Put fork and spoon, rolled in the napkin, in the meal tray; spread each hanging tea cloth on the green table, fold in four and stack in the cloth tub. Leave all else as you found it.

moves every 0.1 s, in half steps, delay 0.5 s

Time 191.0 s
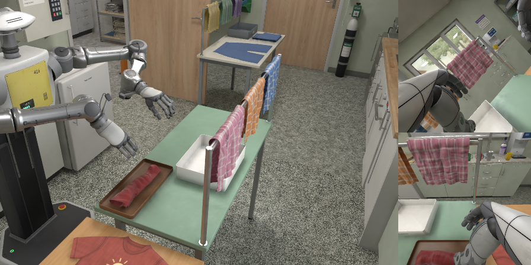C531 R439683529515580558572531438059t512513634i525588635m506589635r488589631e340629467 L470682588550584481436551557059t512487634i525411636m507412635r488411631e422646702

R504504499532516513500 L504506501503510484500
R504504501532514513500 L504506501503510484500e498512501
R504504501530514513500 L506506500503510484500
R502504499530516513500 L506506498501510485500
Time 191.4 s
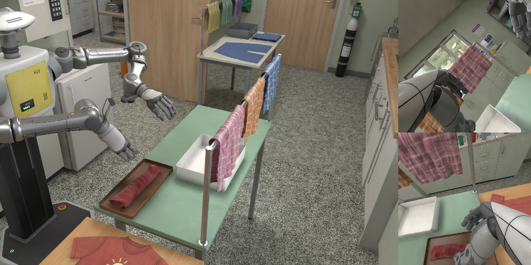C531 R440684529516567572562550440059t512513634i525588635m506589635r488589631e339635466 L472684588558578479447557563059t512487634i525411636m507412635r488411631e421650704

R501502497530516513500 L504506499501510485500
R503502497530516513500 L504506499503510484500
R503502497530516513500 L503506497503510484500
R504502499530516513500 L505506496503510484500
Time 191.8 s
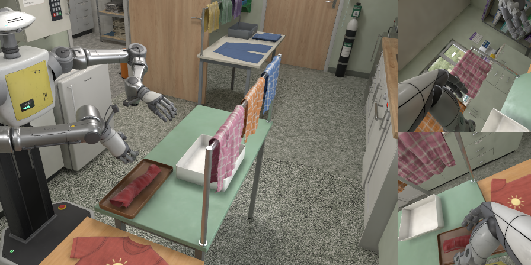C531 R441685530518552584550568447059t512513634i525588635m506589635r488589631e339642465 L474685588565572476458560568059t512487634i525411636m507412635r488411631e420652705

R504502499530514515500 L505506496503510484500
R504502499530514515500 L505504496503510484500
R505500496530516513500 L504506499501510485500
R503502497530516513500 L503506497501510485500
